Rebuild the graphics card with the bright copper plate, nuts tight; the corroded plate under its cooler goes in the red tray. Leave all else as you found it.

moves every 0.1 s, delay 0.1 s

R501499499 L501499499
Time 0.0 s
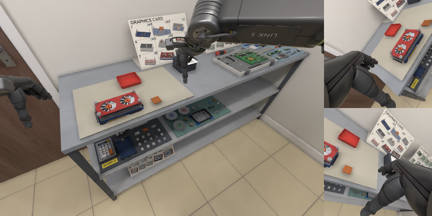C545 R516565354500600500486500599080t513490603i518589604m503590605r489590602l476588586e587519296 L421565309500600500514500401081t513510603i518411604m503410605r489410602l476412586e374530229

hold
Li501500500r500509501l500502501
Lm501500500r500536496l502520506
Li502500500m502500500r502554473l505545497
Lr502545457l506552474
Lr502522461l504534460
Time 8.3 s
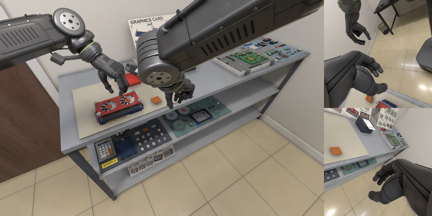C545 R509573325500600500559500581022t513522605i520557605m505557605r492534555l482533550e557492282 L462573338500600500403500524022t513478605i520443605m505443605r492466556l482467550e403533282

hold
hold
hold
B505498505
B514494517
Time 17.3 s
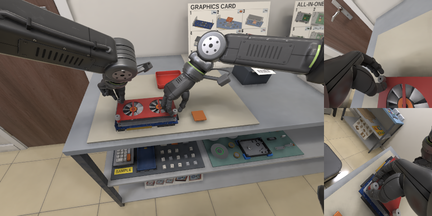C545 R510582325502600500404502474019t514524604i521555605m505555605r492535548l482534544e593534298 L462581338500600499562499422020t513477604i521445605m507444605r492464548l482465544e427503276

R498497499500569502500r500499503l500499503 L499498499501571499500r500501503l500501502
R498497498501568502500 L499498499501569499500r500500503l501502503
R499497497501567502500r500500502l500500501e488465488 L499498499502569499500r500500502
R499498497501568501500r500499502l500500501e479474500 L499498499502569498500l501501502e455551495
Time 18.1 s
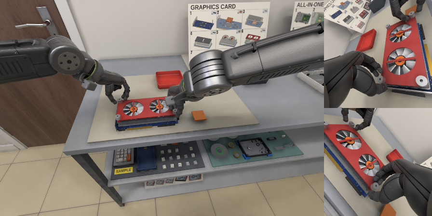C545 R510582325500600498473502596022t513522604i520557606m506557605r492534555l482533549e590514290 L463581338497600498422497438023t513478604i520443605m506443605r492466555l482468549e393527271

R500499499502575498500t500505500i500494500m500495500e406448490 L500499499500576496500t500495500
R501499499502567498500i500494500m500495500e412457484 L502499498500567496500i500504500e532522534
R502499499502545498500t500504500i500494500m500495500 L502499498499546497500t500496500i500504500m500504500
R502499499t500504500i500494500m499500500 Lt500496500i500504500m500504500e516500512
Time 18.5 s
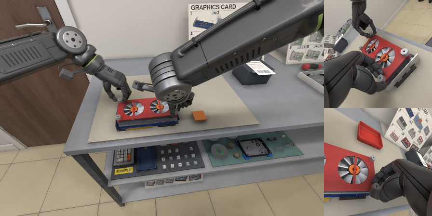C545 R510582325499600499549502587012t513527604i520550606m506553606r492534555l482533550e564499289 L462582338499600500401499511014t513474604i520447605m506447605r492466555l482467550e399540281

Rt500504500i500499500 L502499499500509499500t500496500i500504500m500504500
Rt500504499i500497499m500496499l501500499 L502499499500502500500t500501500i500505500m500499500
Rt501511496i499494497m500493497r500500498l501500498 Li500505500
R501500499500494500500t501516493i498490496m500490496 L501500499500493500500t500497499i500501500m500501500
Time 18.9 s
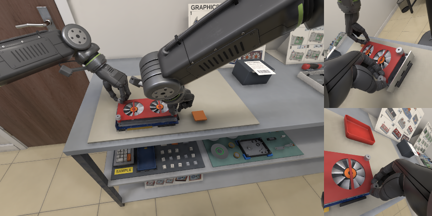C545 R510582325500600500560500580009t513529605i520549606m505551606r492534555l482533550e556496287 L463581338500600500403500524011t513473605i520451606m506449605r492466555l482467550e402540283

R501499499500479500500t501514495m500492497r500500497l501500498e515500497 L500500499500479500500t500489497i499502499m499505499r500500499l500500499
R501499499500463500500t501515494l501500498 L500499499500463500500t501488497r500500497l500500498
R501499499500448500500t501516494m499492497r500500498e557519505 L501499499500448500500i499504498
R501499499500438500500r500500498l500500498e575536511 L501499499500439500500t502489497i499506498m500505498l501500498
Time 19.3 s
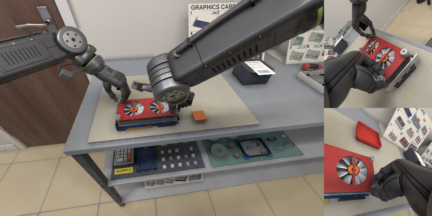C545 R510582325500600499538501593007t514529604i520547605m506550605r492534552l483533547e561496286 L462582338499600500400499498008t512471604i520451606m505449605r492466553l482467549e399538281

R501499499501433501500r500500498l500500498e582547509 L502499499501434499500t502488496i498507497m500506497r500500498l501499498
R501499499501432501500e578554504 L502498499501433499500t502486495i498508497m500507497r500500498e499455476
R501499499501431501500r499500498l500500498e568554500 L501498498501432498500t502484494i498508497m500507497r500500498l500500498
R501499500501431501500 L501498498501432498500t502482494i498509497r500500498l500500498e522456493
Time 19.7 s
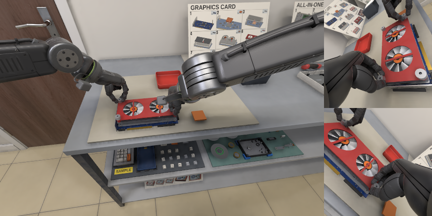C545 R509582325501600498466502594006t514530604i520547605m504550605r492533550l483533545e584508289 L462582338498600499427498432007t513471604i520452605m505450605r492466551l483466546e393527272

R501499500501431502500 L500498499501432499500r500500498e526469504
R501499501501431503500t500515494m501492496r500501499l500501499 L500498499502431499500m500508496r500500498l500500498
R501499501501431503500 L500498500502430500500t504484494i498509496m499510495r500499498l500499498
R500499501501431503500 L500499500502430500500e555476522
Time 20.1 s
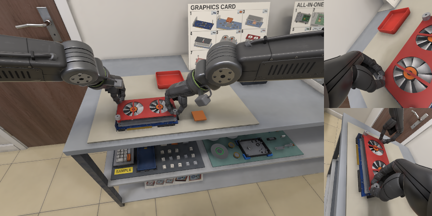C545 R510582324503600499410503543006t514530604i520547605m505550605r492534549l482533544e598522289 L462582337500600498494498400007t512469604i520451606m506449605r492466549l482466544e401516271

R500499500500431503500 L500499500501430501500e567472520
R499499500499432502500r500501499l500501499 L500499500501432502500e575472516
R499499500499436502500e467517529 L499499499501436502500m500508496r499499499l500499500e569482515
R498499499499446502500 L500498499501447502500e557490511
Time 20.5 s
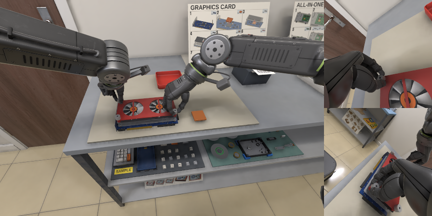C545 R510582325502600501405502470006t514530604i520548605m506551605r492535548l482534543e596534297 L462582338501600499565499424007t513470605i520452605m504451604r492465548l482466543e419507277

R498499499499465502500 L500498498500465501500
R498499499499482501500
Rr500501499 L499499498
hold
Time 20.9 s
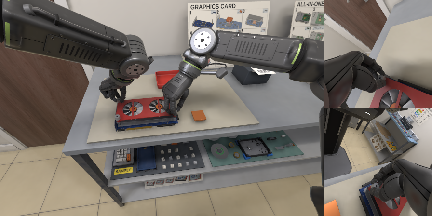C545 R510582325499600500423499436006t514530604i520548605m506550605r492535547l482535543e588537302 L462581338500600500589500454007t513470604i520451605m504450605r491464547l482465543e433504279

hold
Rt500513495i498493497m499493497 Lt501486494i498508497m500506497
Rt500505498i499497499m500497499 Lt501494498i499503499m500503499
Rt500499500i500501500m500501500 Lt500501500i500499500m500499500
Rt500499500i500501500 Lt500501500i500499500
Rt500499500i500502500m500502500 Lt500502500i500498500m500498500
Rt500499500i500502500m500503500 Lt500502500i500498500m500498500
Rt500496500i500505500m500505500r500500501 Lt500505500i500496500m500495500
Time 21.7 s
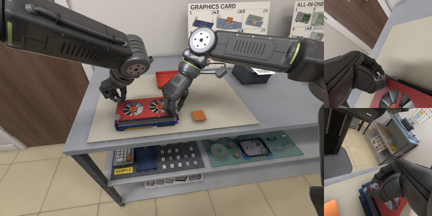C545 R510582325500600500424499435011t514527604i521550605m505551605r492536547l482535543e588537303 L462581337500600500589500455011t513472605i521449605m504449605r491464547l482465543e434504279

Rt499494500i500508500r500500503l501498502 Lt500505500i499494500r500502502l500500502
Ri500506500r500499503l500498505 Li499496500m501497500r500502505l501502504
Rt499498500r500498506l500499503 Lr500501504l501502505
R500499499500501500500i499500500r500500503l500500502 L500499499500501500500m501499500l500501503
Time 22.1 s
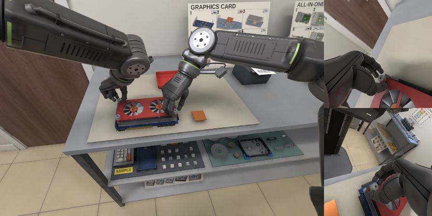C545 R510582325500600500424500435021t514522604i521556605m505556605r492536549l482533545e588537303 L462581337500600500589500454021t513477605i520444605m505444605r491466549l482465545e434504279

R500499499500518499500r500500503l500500501 L500499499500519500500r500500502l500500502e489496494
R500499499500541499500r500500502 L499499499500541500500
R500498498501560499500l500500501e532483472 L499498499500560500500l500500501
R499497498501569500500l500500501 L500498498500569499500r500500502l500500501e427521485
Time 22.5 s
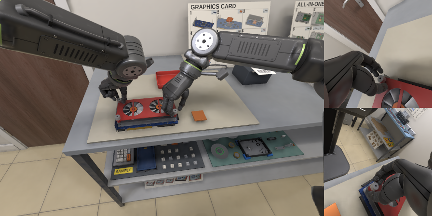C545 R510582325501600500414501450022t513522604i520557605m505556605r492535553l482533547e591536300 L462581338500600499580500440022t513478605i520444605m505443605r491466553l482466548e430503277

R498497498501571502500r500500501l500500501 L500498498501571499500
R497497500501570503500r500500501l500500501e507455471 L498498499501570499500
R498497502501568503500l501500502e495453477 L498499500501569499500r500500502
R499498503501567502500e487467490 L498500501501569499500
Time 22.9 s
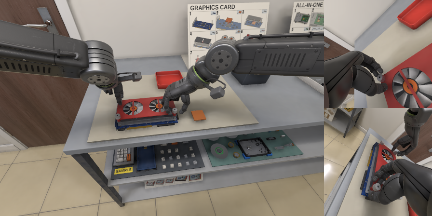C545 R510582325502600500403502525020t513522604i522554605m505556605r492534555l482533548e598526292 L463581338500600498515498401022t513478605i520444605m506443605r491466554l481466549e409510274

R500500502501568502500 L499500502501569498500e456551495
R499498499502571501500e465475509 L499498500502571498500
R499497499503573500500 L498498500502572498500
R498498500503575500500e434464513 L498499500501574497500
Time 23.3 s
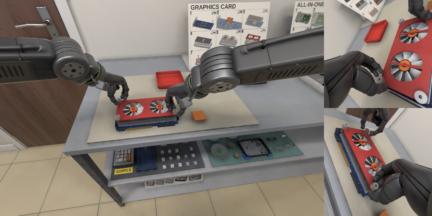C545 R510582324501600497447503585022t513522604i520557605m505556605r492534555l482533550e593515289 L463581337498600498442497419022t513478605i520444605m506443605r491466556l481466549e395523270

R499499500502575499500t500504500i500495500m500495500e418454502 L499500500500575497500t500495500i500505500m500504500l501501501
R500500500502575499500e406449489 L500500500500576497500
R501499499502564498500i500495500m500495500e415459484 L502500498500565496500t500495500i500505500m500504500e531522533
R501499499502543498500t500503500i500495500m500495500 L502499498499543497500t500495500i500505500m500504500
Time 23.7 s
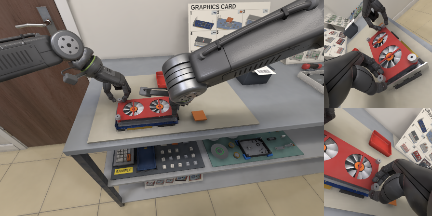C545 R509582325499600498526502596016t513524604i520553605m505553605r492534555l482533550e570502290 L462581338497600500401497487016t513475605i520447605m506446605r491466556l482467550e396538278

Rt499503500i500495500m499500500 Lt500496500i500501500m500504500e515502512
R501499499i500494500m500501500 Lt500495500i500499500m500504500
Rt500504500i500499499 L501499498500502500500t500496498i500502499m500501499r500500499
R501499499500499500500t500502499i499497499m500497499 Lt501490496i499506498m500502498r500500498l500500499
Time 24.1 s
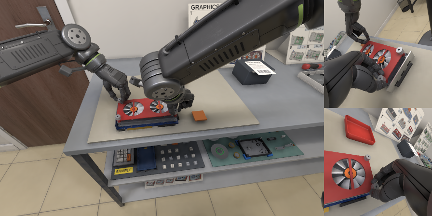C545 R510582325500600500560500580011t513527604i520549606m505552606r492534555l482533550e556496287 L462581338500600500403500524011t513472605i520449606m506449605r491466556l482467550e402540283

R501500499500492500500t501508498i499495498m500494498r500500499l500500499 L501500499500492500500t501485494i499508497m499505497r500500497l500500498
R501499499500477500500t501513496i498491497m500491497r500500497l500500498e518500497 L502499499500477500500t501485495i499507498l501500498
R501499498500461500500t501511496i499492497m500494497 L502499499500461500500t501488496i499505498r500500497l501500498
R501499498500447500500t501509497i499495498m500496498l501500498e559521506 L501499499500447500500t501490497i499503499m500503499l501499498
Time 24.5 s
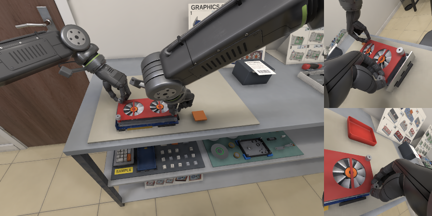C545 R510582325500600500553500585008t513528604i520548605m505550605r492534554l482533549e558496287 L462582337500600500401500516008t513471604i520452605m505449604r491466554l482467548e400540282

R501499498500438501500t500510497i499494498m499495498r499500498l501500498e576537510 L501499499500438500500t501489497i499504499m500504499r500500498
R501499499501434501500t500511496m499494497r499500498e581547509 L501498499501434499500t501488496i499505499m500505498r500500498l500500498
R501499499501432501500t501512495i498493497m500493497r500500498l500500498e575551503 L501498499501433499500t501487495i498507498m500506498r500500498l500500498
R501499500501431501500r500500498l500500498e566554500 L501498499501432498500r500500498
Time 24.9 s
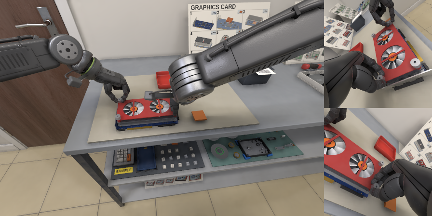C545 R509582325500600498492502600007t513529604i520548605m505550605r492534551l483533547e579504289 L462582338498600499412498453008t513470604i520451605m505449605r491466551l482466546e393532273

R502499500501431501500t500512496r500500498 L501499499501432498500r500499498l500500498e524454493
R502499500501431502500r500500498l500500498 L500498499501431499500r500499498l500499498
R501498501501431502500 L500498499502431499500
R501498501501431503500 L500498500502430500500
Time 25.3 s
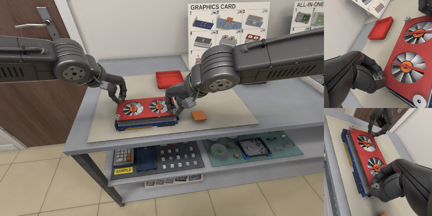C545 R509582324502600498425503566007t513530604i520548605m506551605r492534549l482533545e596519289 L462582337500600498468498405007t513470604i520451605m505448605r492466549l482466544e399516270

R500499501500431503500 L499499500502430501500e555476521
R500499501500430503500r500501499l500501500 L499499500501430501500t501488496i499508497m500507497r500499499l500499500e563479522
R499499500499432503500e474526530 L499499499501432501500e567481518
R499499500499436503500e467516529 L499499499501437502500
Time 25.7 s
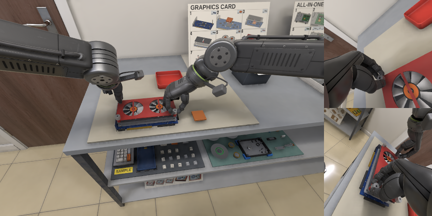C545 R510582325503600500400503496007t514530604i520548605m506551605r492534548l482533544e597532295 L462582338501600499543498410008t513470604i520451605m505449605r492465548l482465543e415508275

R498499499499448502500t499506498i499495499m499496499 L499499498501449502500t500493498i499504499m500503499e552493512
R498499499499467501500t500501500i500499500m500499500r500499500l500499500 L500499498501469501500t500499500i499500500m499500500r500501500l500501500
Rt500499500i500501500m500501500 Lt500500499i500498500m500499500
Rt500498500i500502500m501502500 L499499498t500501500i500498500m500498500
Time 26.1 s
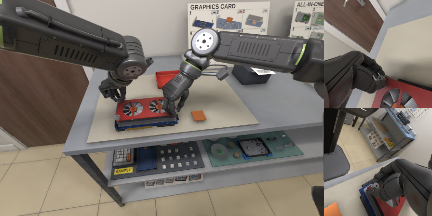C545 R510582325500600500420500440008t514529604i520549606m505551605r492535548l482534544e589536302 L462581338500600500587500450009t513471604i520451605m505449605r492465547l482465543e432505279

R499499499500509500500t499498500i500502500m500503500 L499499498500509500500t500502500i500498500m500498500
R499499499500532500500t499498500i500503500m500503500 L499499499500532500500t500502500i500497500m500497500e478497491
R499498499500553500500t499495500i500506500m500504500r500500503l501500501 L499498499500552500500t500505500i499494500m500496500r500500502l501501502
R499498498500566500500t499496500r500499503l500501503e531478469 L500498498500566500500i500495500r500501505l501501504e439511484
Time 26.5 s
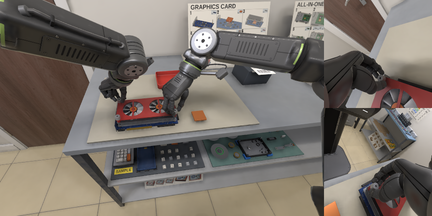C545 R510582325500600500416500445013t514527604i520551606m506554605r492534548l482533544e590536301 L462581338500600500583500444014t513473604i520448605m505446605r492466548l481466543e431504278

R499497498500570501500t499497500m500502500r500501505l500500504 L500498497500571500500i500497500r500500504e426527485
R498497499501570502500r500500504 L500498498500572499500r500500503
R498497501501569502500t499499500 L498499500501570499500r500500502l500500501
R499498502501568502500i497503500m499499500l500500501e490462485 L498499501501569499500l500500501
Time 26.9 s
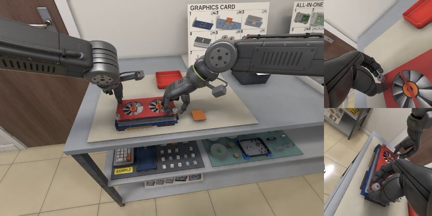C545 R510582325502600500401502517020t513523604i522554605m506558605r492534553l482533547e598527292 L463581338500600498523498403021t513477604i520443605m505443605r492466552l482467547e410509274

R499499501500567502500r500500502l501500502e483474497 L499500502501569499500r500500502l500500501
R499498499501568502500i499501500 L499498500502569498500r500500502l500500501
R499497499503570501500 L499498500502570497500l500500501
R499498500503572500500i501500500l500500501e441465513 L498499501502571497500l500500501
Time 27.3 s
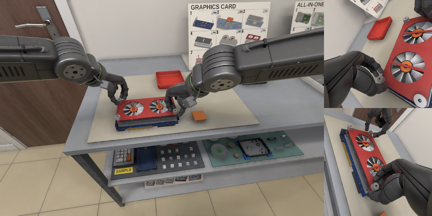C545 R510582324501600497440503580022t513522604i519557605m505557605r492534555l482533549e594517289 L463581337498600497449497414022t513477604i520443605m505443605r492466554l482467548e396521270

R499499500502574499500t500502500i501498500m500498500e426458508 L499500501501573497500t500499500i500502500m500502500r500500501l500500502
R499500500502574499500t500504500i500495500m500495500e411450495 L500500500501575497500t500496500i500505500m500505500
R500500500502572498500i500495500e406453486 L501500499500573497500i500505500
R501499499502554498500t500504500i500495500m500495500e427467485 L502499498500555496500t500496500i500505500m500505500
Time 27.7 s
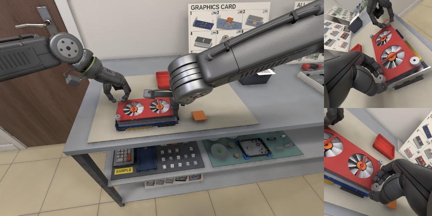C545 R509582325499600498516503599019t513524604i520555605m505555605r492534555l482533550e574504291 L462582338497600499403497476019t513476604i520445605m505445605r492466555l482467550e395536277

R502499499502532498500t500503500i500495500m500495500 Lt500497500i500505500m500505500
Rt500503500i500495500m500499500 Lt500497500i500506500m501500500
Rt500504500i500495500 Lt500496500i500506500m500499500
R501499499500500500500t500501499i500499499m500498499 Lt500498499i499502499m500502499
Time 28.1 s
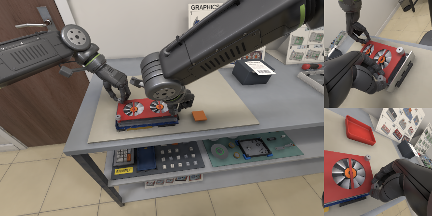C545 R510582325499600500558500581011t513527604i520550606m505551606r492534555l482533550e556496287 L463582338500600500402500522011t513473604i520450606m505450605r492466556l482467550e402541283

R500499499500497500500t500507498i499496498m500495498r500500499l500500499 L500499499500498501500t500492497i499503498m499505498r500500499l501500499
R501499499500485500500t500507497m500494498r500500497l500500498 L501499499500485501500t501491497m500506498r500500497l501500498
R501499499500470500500t500509497i499495498 L500499499500470500500t501490497i499504498
R501499498500453500500t501509497l501500498e549514503 L500499499500453500500t501490497l500500498e476487476
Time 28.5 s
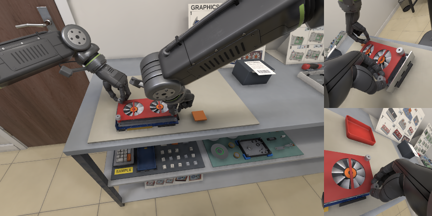C545 R510582325500600500556500583008t513528604i520548605m505550605r492534554l482533549e557496287 L463582337500600500402500520009t513472604i520452605m505450605r492466555l482467549e401541283

R500499498500442500500t500510497i499495498r500500498l501500498e569531509 L500499499500442500500i499505498r500500498l500500498
R501499499500435500500t500511496i498495498m500495497r500500498e579542509 L501498499500435500500t501489496i499506498m499506497r500500498
R501499499501432501500t500512496i498494498m500493497r500500498l500500498 L501498499501433499500t501488496i498507498m499507497r500500498l500500498
R501498499501431501500t500513496i498493498r499500498l500500498e571553501 L501498499501432498500t501487496m499507497r500500498
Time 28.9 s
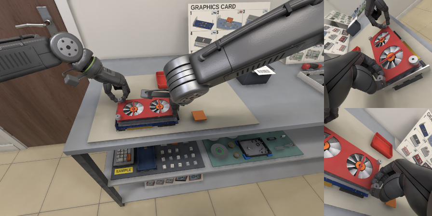C545 R509582325501600499502501600007t514529604i520548605m505550605r492534552l483533547e575502289 L462582338498600499407498462008t513471604i520452605m506450605r492466552l482467547e394534275

R501499499501431501500r499500498 L501498499502432498500r500500498l500499498
R501499500501431502500r500500498l500500498 L500498499501432498500r500500498
R501499501501431502500 L499498499502431499500r500499498l500499498e533468508
R501499501501431502500 L499498499502430500500
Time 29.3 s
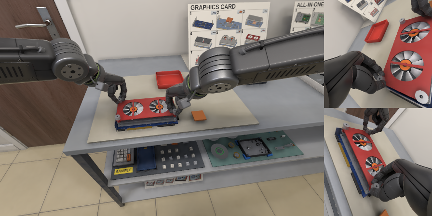C545 R509582324502600498431503573007t513529604i520548605m505550605r492533549l482533545e595518289 L462582338499600498459498409007t513471604i520452605m505450605r492467549l482466545e397519270

R500499501501431503500 L500499500502430501500e549478521
R500499501500431503500r499501499l500501499 L500499500501430501500e560475521
R500499500499431503500 L499499499501431501500i499508497r499499499l500499499e572471517
R499499500499434502500e471522530 L499499499501434501500e571477514
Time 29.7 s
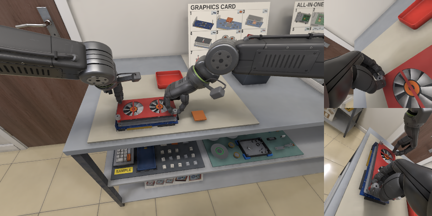C545 R510582325503600500400503505007t514529604i520549605m505550605r492534548l482533544e598531293 L463581338501600499534499406007t513471604i520451606m505450605r492466548l482465543e411510275

R499499499499440502500t499509497i499494498m500494498r500501500l500501500 L499499498501441501500t501490497i499507498m500506498e563486512
R498499499499458502500t499503499i500497499m500498499l500500501 L499499498501459501500t500496499i499502500m500502500r501500500l500501500
Rt500499500i500501500m500500499r500499500l500499500 Lt499500500i499499500m500499500r501501501
Rt500499500m500501500r500499500l500499500 Lt500501500i499498500m500498500l500501501
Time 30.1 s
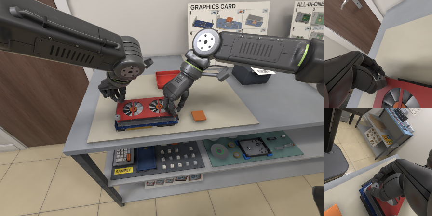C545 R510582325500600501418501443008t514529604i520549606m506550606r492535548l482534543e589537301 L462581338501600500585499447008t514471604i520452606m505450605r491465547l482465543e431504279

Rt500499500i499502500m500502500 Lt500501500i499498500m500498500
Rt500498500i499503500m500503500 Lt500502500i500498500m500498500
Rt499495500i500507500m500506500r500500501l501500501 Lt500505500i500494500m500495500r500500501
Rt498494500m500505500r500500502l500500502 L500499499i500493499r500500502l501501503
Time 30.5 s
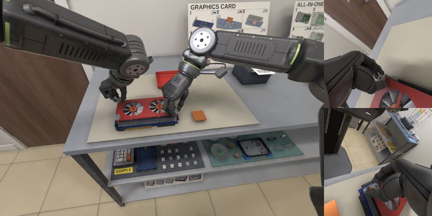C545 R509582325500600500423500436012t515527604i520551606m505552605r492534548l482533543e588537303 L462581338500600500589500454012t513473604i520448606m505448605r492466548l481466544e433504279

Ri500504500m500503500r500500504 Li500495499r499499504
Rt499499500l500499504 Lt499502500i500498500r499500504
R500499499500502500500 L500499499500502500500r500500502l501501502
R500499499500520500500r500501503l501500502e512494491 L499499499500520500500i500501500r500500502l500501502e488497494
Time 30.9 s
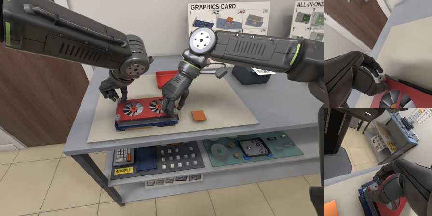C545 R509582325500600500423500436023t513521604i520557606m505557605r492533551l481533546e588537303 L462581338500600500589500453022t513478604i520443605m505443605r492465552l482467546e433504279

R500499499500542499500r500501503l501500501 L499499499500542500500r500500502l500501502
R500498498500560500500l501500501e531481472 L499499498500560500500
R499497498500569500500r500500502 L500498497500569500500r500500502l500500501e427523486
R499497498500571502500l500500501 L500498498500571499500l500500501
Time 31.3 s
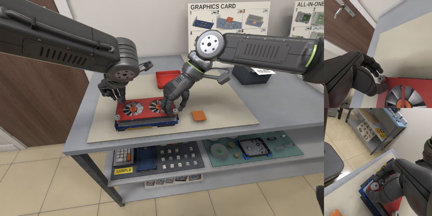C545 R510582325502600500405502468022t513522604i520557606m505557605r492534554l482533548e594534298 L462581338500600499567500425022t512478604i520444605m505443605r492466554l482468549e426503276

R498497500501570502500l500500501 L498498500501571499500
R498497502501568502500 L497499501501569499500
R499498503501568502500l500500501e487468491 L498499501501569499500
R499500503501568502500 L499500502501568499500l500499501
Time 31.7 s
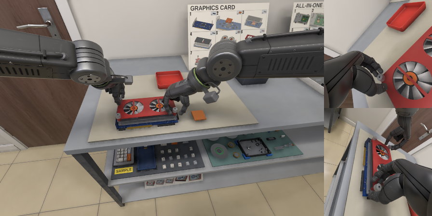C545 R510581325502600499410502544021t513522604i521555605m505557605r492534555l482532549e598522290 L463581338499600498494498400022t512478604i520444605m505443605r492466555l482468549e404514273

R499498500502570501500 L500498500502569498500
R499497499503571501500 L499498500502570497500
R499498500503573500500e435465512 L499499500501572497500
R499500500502574499500t500505500i500494500m500495500e419456502 L499500501500574497500t500495500i500504500m500505500
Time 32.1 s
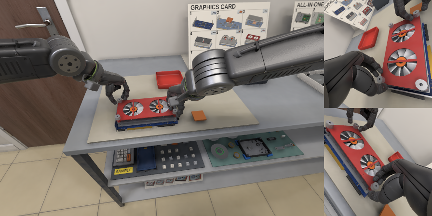C545 R510582325500600497466502594022t513522604i520557606m505557605r492534555l482532550e589513290 L462581337497600498426497432022t512478604i520444605m505443605r492466555l482467550e393527271

R500500500502574498500e406451490 L500500500500576497500
R501499499502564498500i500494500m500495500e415459484 L501500498500566496500t500495500i500505500m500505500
R501499499502542498500t499504500i500494500m500495500 L502499498499543497500t500495500i500505500m500505500
Rt499504500i500494500m500495500 Lt500496500i500505500m500501500
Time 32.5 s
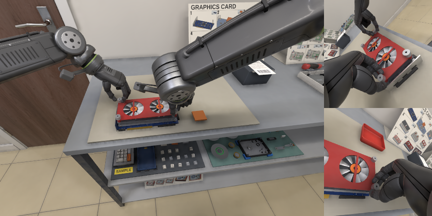C545 R510582325499600499544502590013t513526604i520551606m505552605r492534555l482532550e563498289 L462581338498600500400498506014t512474604i520447605m505448606r492466555l482467550e399540281

Ri500499499m500500499 Lt500496500
Rt501505498i500497498m500497498 L502499498500502500500t500497499i500501499m500502499
Rt501510496i499495497m499495497r500500498l500501498 Lt501491497i499503499m500505498r500500499l501500498
R501499499500492500500i499494498m499494497l501500498 L501500499500492500500t501490497r500500497
